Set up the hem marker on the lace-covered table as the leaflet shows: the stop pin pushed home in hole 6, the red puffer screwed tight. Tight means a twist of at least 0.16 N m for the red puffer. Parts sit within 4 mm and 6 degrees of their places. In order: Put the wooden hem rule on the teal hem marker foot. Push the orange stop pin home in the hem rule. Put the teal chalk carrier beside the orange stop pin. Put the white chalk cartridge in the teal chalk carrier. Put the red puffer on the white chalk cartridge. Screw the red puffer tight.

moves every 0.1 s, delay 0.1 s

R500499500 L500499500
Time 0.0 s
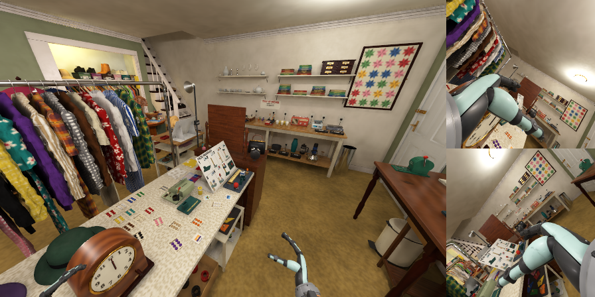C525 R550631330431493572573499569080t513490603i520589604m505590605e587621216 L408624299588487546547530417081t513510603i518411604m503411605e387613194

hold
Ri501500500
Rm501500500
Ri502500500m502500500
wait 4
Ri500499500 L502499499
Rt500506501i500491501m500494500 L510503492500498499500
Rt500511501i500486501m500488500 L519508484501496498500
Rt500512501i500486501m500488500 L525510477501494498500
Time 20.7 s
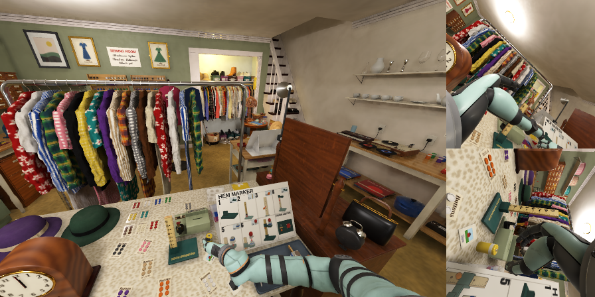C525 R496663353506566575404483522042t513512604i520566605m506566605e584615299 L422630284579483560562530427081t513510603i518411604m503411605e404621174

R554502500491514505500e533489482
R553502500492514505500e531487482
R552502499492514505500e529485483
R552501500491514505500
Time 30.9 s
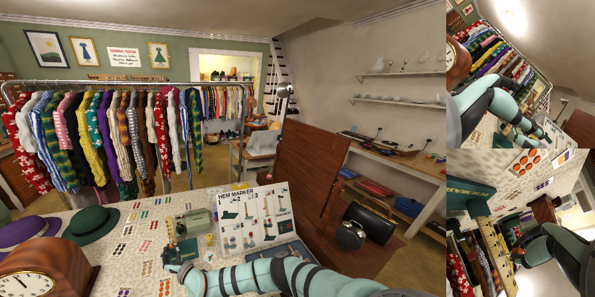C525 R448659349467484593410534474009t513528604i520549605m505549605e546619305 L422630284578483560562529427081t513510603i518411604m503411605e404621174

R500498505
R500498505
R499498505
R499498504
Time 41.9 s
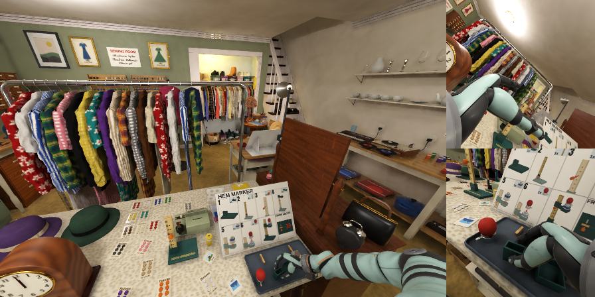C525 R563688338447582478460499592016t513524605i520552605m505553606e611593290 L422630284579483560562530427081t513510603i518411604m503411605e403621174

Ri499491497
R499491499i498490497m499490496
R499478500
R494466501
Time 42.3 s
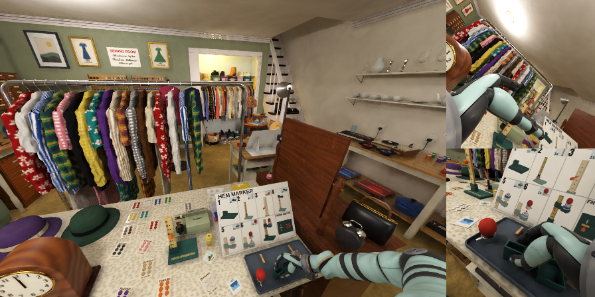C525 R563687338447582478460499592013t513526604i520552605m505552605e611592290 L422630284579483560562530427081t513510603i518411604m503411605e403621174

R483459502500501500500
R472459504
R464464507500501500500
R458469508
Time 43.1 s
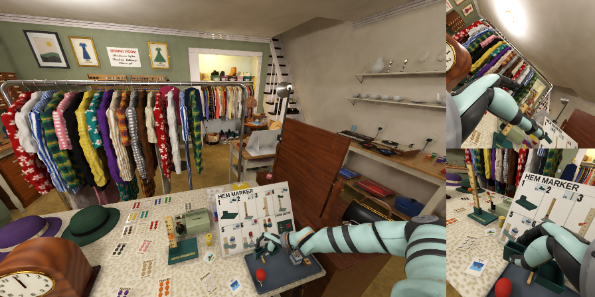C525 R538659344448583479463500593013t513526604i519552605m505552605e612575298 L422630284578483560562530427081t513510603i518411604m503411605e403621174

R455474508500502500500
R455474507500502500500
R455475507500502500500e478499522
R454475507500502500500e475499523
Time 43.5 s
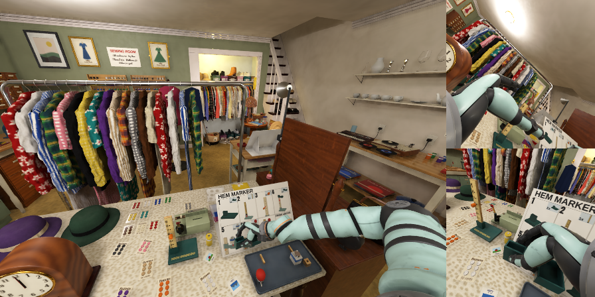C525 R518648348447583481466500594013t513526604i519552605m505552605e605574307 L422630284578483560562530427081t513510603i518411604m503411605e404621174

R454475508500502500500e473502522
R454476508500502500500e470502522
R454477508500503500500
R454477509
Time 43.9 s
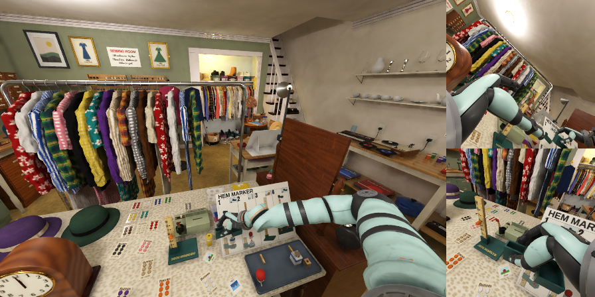C525 R495637352447583482469500595013t513526604i519552605m505552605e590574319 L422630284578483560562530427081t513510603i518411604m503411605e404621174

R454478509500502500500
R454480509500503500500
R453481509t501518493
R453483510500502501500e457498513
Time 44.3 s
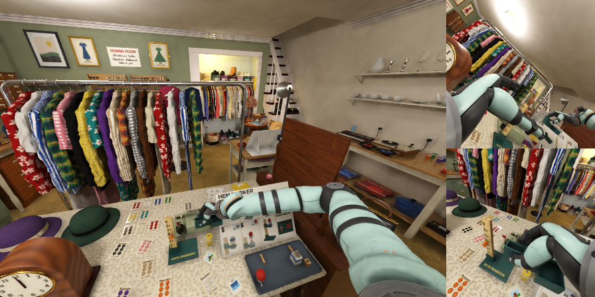C525 R477630356446583483472501596013t513526604i519552605m505552605e577575325 L422630284578483560562529427081t513510603i518411604m503411605e404621174

R453486510500502501500
R457490510
R462494510500501501500
R469497509
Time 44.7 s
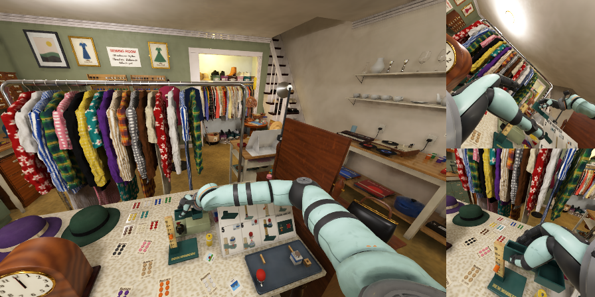C525 R454625362446582484474502597013t512526604i519552605m505552605e554575331 L422630284578483560562529427081t513510603i518411604m503411605e404621174

R477499507500501501500
R486500504
R495500501
hold
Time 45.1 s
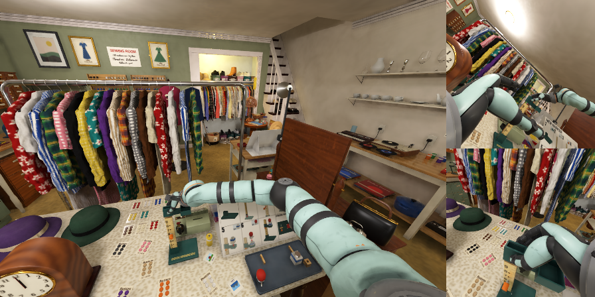C525 R445625364445582483475503597013t512526604i519552605m505552605e547575330 L422630283578483560562529427081t513510603i518411604m503411605e404621173

R502498500
hold
R501499499502501499500
R501502496504501499500
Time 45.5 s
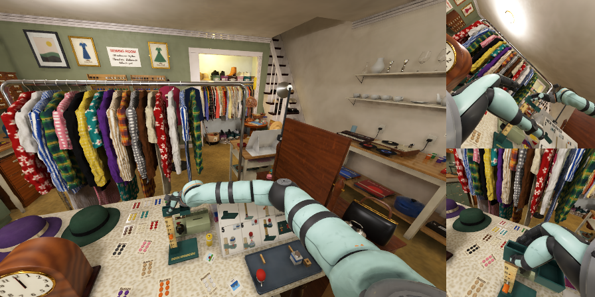C525 R445625365445582484475502597013t512526604i519552605m505552605e546576330 L422630283578483560562530427081t513510603i518411604m503411605e404621174

R501502494505501499500
R501502495504501499500
R501503498
R502504499
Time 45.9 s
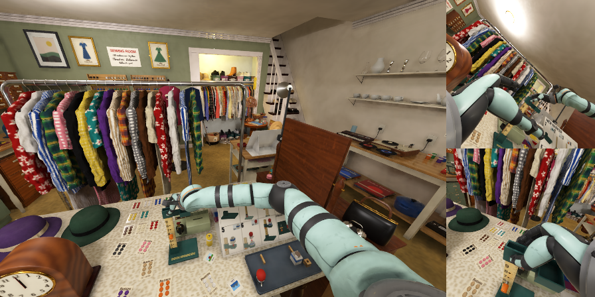C525 R445626364446584490476497597013t512526604i519552605m505552605e546578330 L422630284578483560562530427081t513510603i518411604m503411605e404621174

R502504500
R501504500
R501504499
R501504499
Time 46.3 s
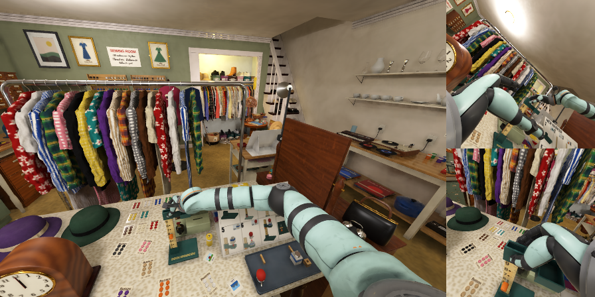C525 R445629364446584490477497597013t512526604i519552605m505552605e546579330 L422630284578483560562529427081t513510603i518411604m503411605e404621174

hold
R501499499
hold
hold
hold
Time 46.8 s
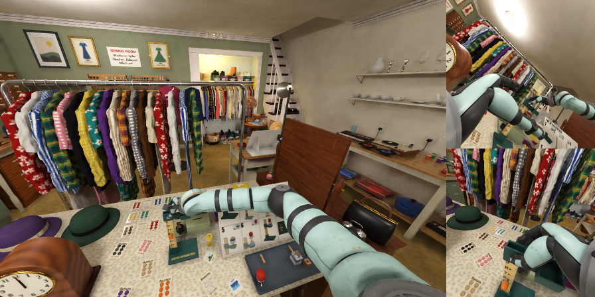C525 R445630364446584490477497597013t512526604i519552605m505552605e546580329 L422630284578483560562529427081t513510603i518411604m503411605e404621174

hold
R502498499
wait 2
R501499499
R501505499e498501500
R501513499e497505499
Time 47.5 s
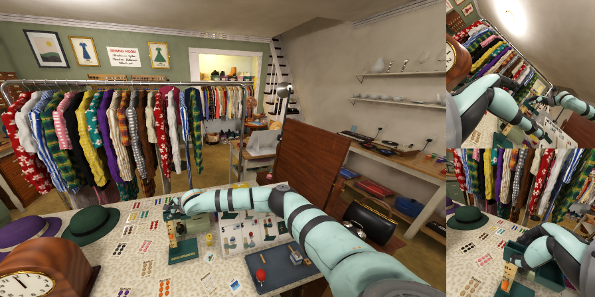C525 R445630364446584490477497597013t512526604i519552605m505552605e546580329 L422630284578483560562530427081t513510603i518411604m503411605e404621174

R501517499
R501519499
R502520499
R502521499
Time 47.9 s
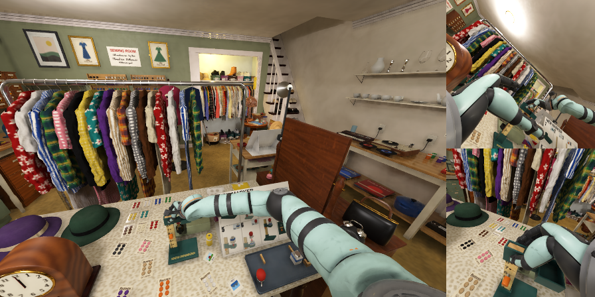C525 R445637363446584490476497597013t512526604i519552605m505552605e545584328 L422630283578483560562529427081t513510603i518411604m503411605e404621173

R501520499500499500500t501518494i499490496
R501518499
R501515499
R501510500
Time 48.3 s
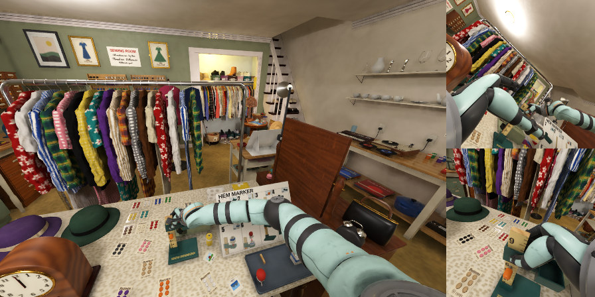C525 R445647363446584489475497597013t512526604i520551605m505552605e543589326 L422630283578483560562529427081t513510603i518411604m503411605e404621173

R501504499
hold
hold
hold
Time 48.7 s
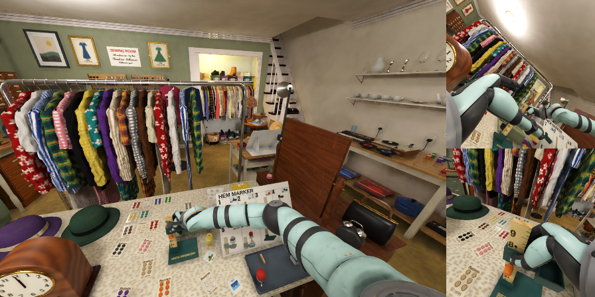C525 R445650363446584489476497597013t512525604i520551605m505552605e543591325 L422630283578483560562530427081t513510603i518411604m503411605e404621173

Rt501509498i499495499m500495498
Rt499500500i500499500m500499500
Rt500499500i500501500m500501500
Rt500499500i500502500m500502500
Rt500499500i500503500m500503500
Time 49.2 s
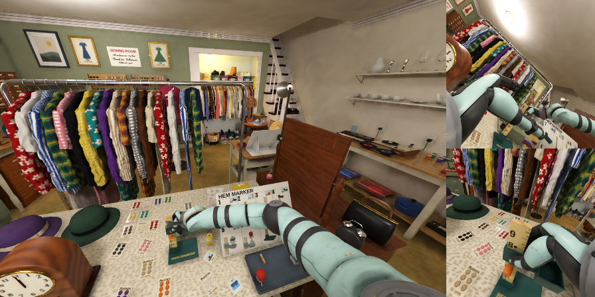C525 R445650363446584489476497597017t512523605i520552605m505553606e543591325 L422630283578483560562530427081t513510603i518411604m503411605e404621173

Rt500498500i500503500m500503500
Rt500492500i500508500m500509500
Rt500487500i500513500m500513500
Rt501486500i500515500m500515500
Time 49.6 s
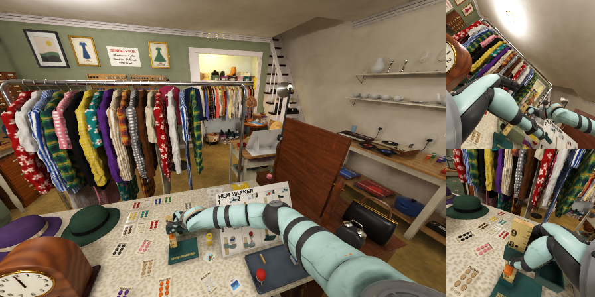C525 R445650363446584489476497597027t512519605i520558605m505559606e543591325 L422630283578483560562530427081t513510603i518411604m503411605e404621173

hold
hold
hold
Ri500501500
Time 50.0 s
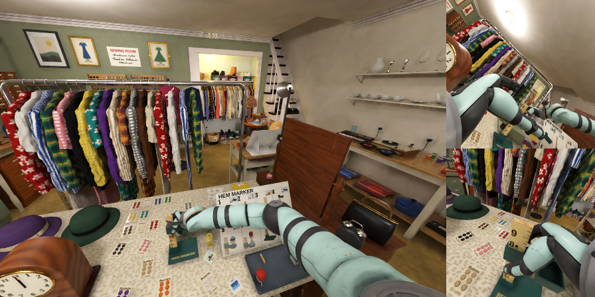C525 R445650363446584489476497597052t513507605i520571605m505572606e543591325 L422630283578483560562529427081t513510603i518411604m503411605e404621173

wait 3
R505492500
R512481502e514486506
R522476502502497499500e523480509
R533477501506492497500e532478509
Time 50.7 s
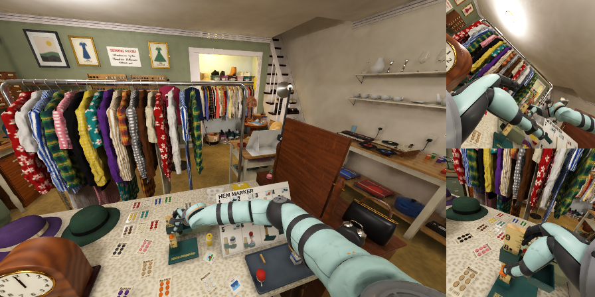C525 R449645364446584489475496597052t513507605i520572605m505572606e546589326 L422630283578483560562530427081t513510603i518411604m503411605e404621173

R540485499509488495500
R544495496510486494500
R546502493510486493500
R547505492510486493500
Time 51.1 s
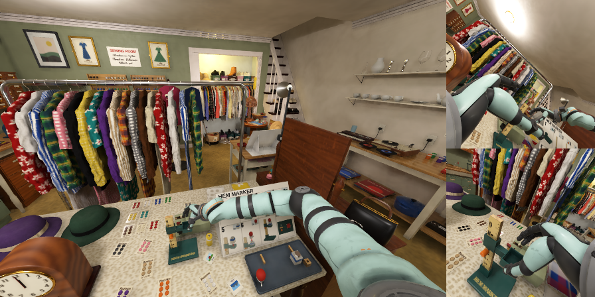C525 R466641363455589493458486590052t513507605i520572605m505572606e561581328 L422630283579483560562530427081t513510603i518411604m503411605e404621173

R547507492509486494500
R548508491510486494500
R548509490510487493500
R549508489510487493500
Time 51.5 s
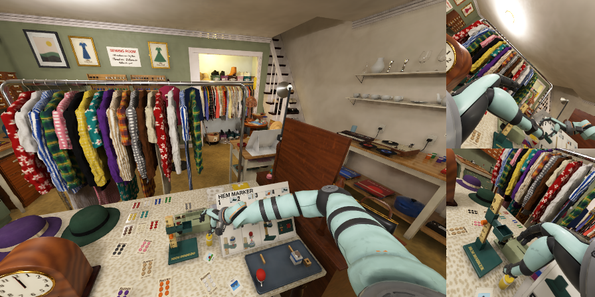C525 R487645360465594499439478576052t513507605i520572605m505572606e578577324 L422630284579483560562530427081t513510603i518411604m503411605e404621174

R549508489511487493500
R549509490511487493500
R549509490511487494500
R549509489511487494500
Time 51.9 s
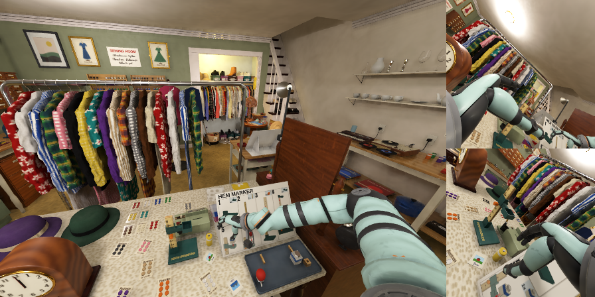C525 R511649355475596511422473557052t513507605i520572605m505572606e597573314 L422630284579483560562530427081t513510603i518411604m503411605e404621174

R549508489511487493500
R549508490511487493500
R548509491511488494500
R548510491511488494500
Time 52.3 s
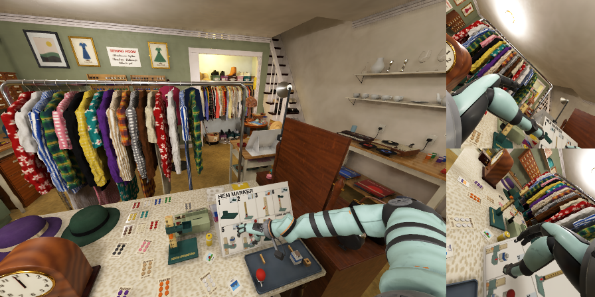C525 R533654351481596523410474536052t513507605i520572605m505572606e609572302 L422630284579483560562530427081t513510603i518411604m503411605e403621174

R548511491511488494500
R548512491512488494500
R547512492512488494500e517513467
R546513493512488494500
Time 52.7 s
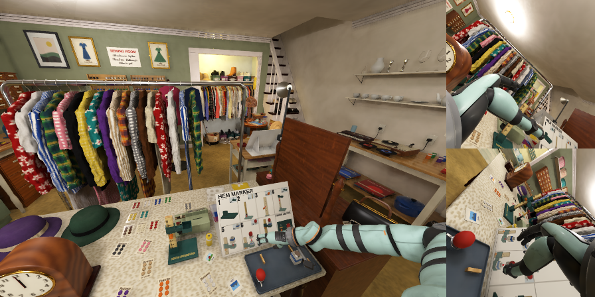C525 R551658348484592535404478516052t513507605i520572605m505572606e616575291 L422630284579483560562530427081t513510603i518411604m503411605e403621174

R546516494512489494500
R545518496512489494500
R543519497512489493500
R541521498512489493500
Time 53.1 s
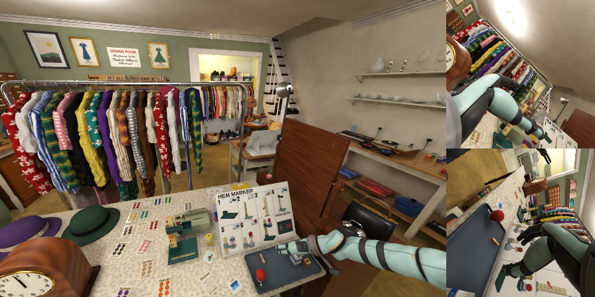C525 R572666346485586548401486495052t513507605i520572605m505572606e621581279 L422630284579483560562530427081t513510603i518411604m503411605e403621174

R537522499511489494500
R531522501509490495500
R524519502508492496500
R517514502506494496500
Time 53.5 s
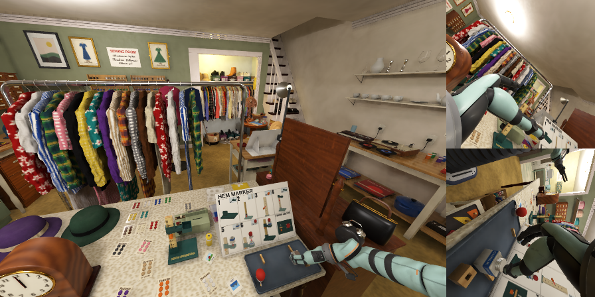C525 R587676346483579559403495478052t513507605i520572605m505572606e619590275 L422630284579483560562530427081t513510603i518411604m503411605e403621174

R510508501504497497500
R503503500
hold
hold
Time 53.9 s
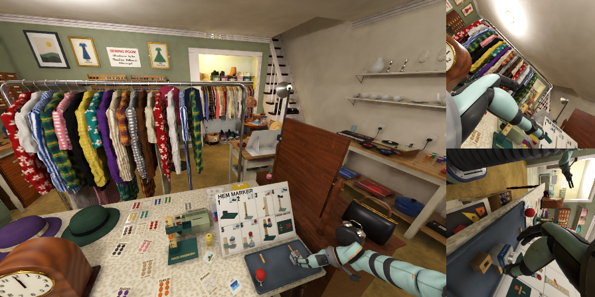C525 R591679347482577562404499473052t513507605i520572605m505572606e617594276 L422630284579483560562530427081t513510603i518411604m503411605e403621174

hold
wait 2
R499498501
hold
hold
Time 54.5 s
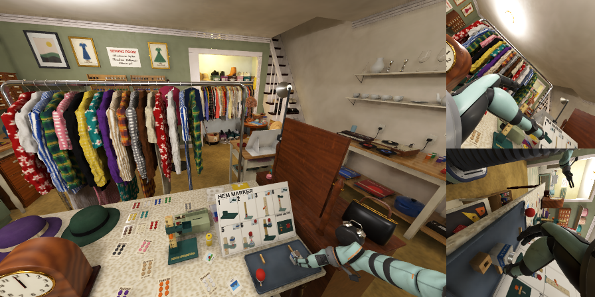C525 R591679347483577562404500474052t513507605i520572605m505572606e617594276 L422630284579483560562530427081t513510603i518411604m503411605e403621174

hold
R497504503t500501500i500499500m500499500
R495510507
R495512510500499499500
R495512510
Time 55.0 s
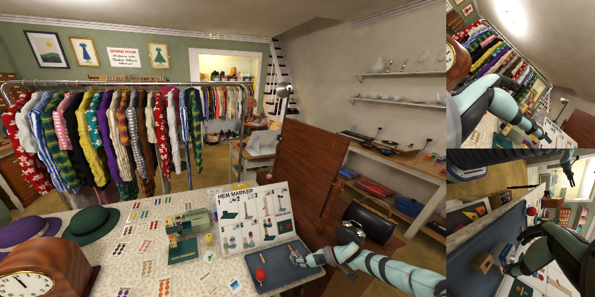C525 R590682349482577562404499473051t513507605i520571605m505571606e614598279 L422630284579483560562530427081t513510603i518411604m503411605e403621174

R496509509
R497506506
R499503503
hold
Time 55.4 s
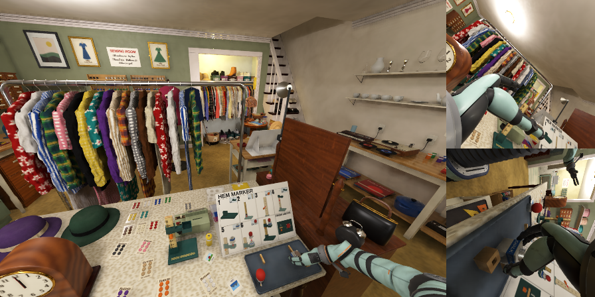C525 R588686352482577561404500473051t513507605i520571605m505571606e610601282 L422630284579483560562530427081t513510603i518411604m503411605e403621174

hold
hold
Rt500505500i500495500m500495500
hold
Rt500505500i500495500m500494500
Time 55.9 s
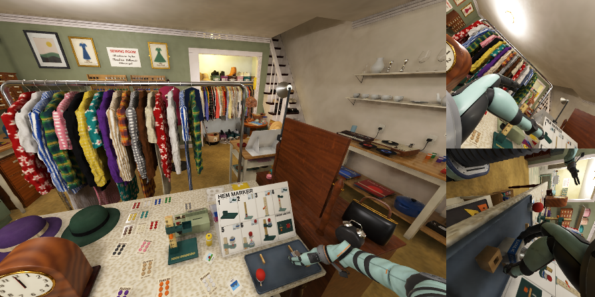C525 R588687353483577561404500473049t513508605i520570605m505570606e610602282 L422630284579483560562530427081t513510603i518411604m503411605e403621174

Rt500504500i500495500m500494500
Rt500504500i500495500m500494500
Rt500504500i500495500m500494500
Rt500504500i500495500m500494500
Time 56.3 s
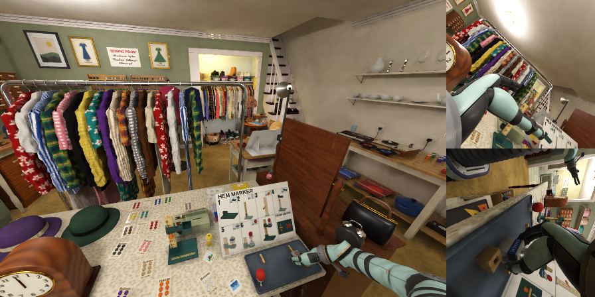C525 R588687353483577561404500473035t513514605i520562605m505562606e610602282 L422630284579483560562530427081t513510603i518411604m503411605e403621174

Rt499500500i500495500m500499499
Rt500504500i500498500m500497499
Rt501512498i499496499m500494498
Rt502520496i499493498m500491497
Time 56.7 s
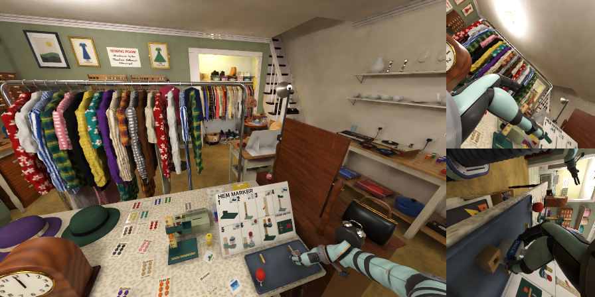C525 R588687353483577561404500473033t513513605i520559606m505560605e610602282 L422630284579483560562530427081t513510603i518411604m503411605e403621174

Rt502521495i499492498m500491497
R497491499t501521495i499490498m500489497
R495478499
R483471500
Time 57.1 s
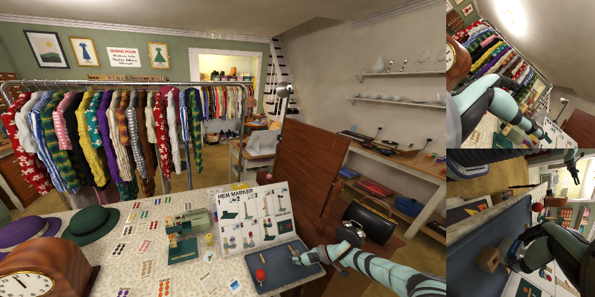C525 R588686353483577562404500473031t513516605i520559605m506559605e611601282 L422630284579483560562530427081t513510603i518411604m503411605e403621174

R465473502501500501500m499489496
R453477502
R448479503
R448480504
